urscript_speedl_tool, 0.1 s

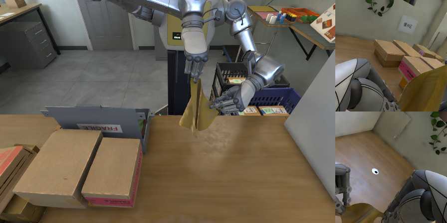R 86 312 485, -5 100 -1, 7 0 -100, 0, tips 17 43 136, 19 56 136, 7 48 68, -11 46 60. L 165 422 472, -80 57 16, 19 -1 98, 0, tips 17 -42 136, 18 -56 136, 7 -48 68, -11 -47 60. Base. Camera 682, -1 69 72, 100 1 0

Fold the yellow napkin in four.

speedl(in_tool([0.000, 0.000, 0.000, 0.00, 0.00, 0.00]), a=5) # right
rq_move(255) # right
set_thumb([0.000, 0.000, 0.000]) # right
set_index([0.000, 0.000, 0.000]) # right
set_middle([0.000, 0.000, 0.000]) # right
set_ring([0.000, 0.000, 0.000]) # right
speedl(in_tool([0.000, 0.000, 0.000, 0.00, 0.00, 0.00]), a=5) # left
rq_move(254) # left
set_thumb([0.000, 0.000, 0.000]) # left
set_index([0.000, 0.000, 0.000]) # left
set_middle([0.000, 0.000, 0.000]) # left
set_ring([0.000, 0.000, 0.000]) # left
set_base([0.000, 0.000, 0.00])
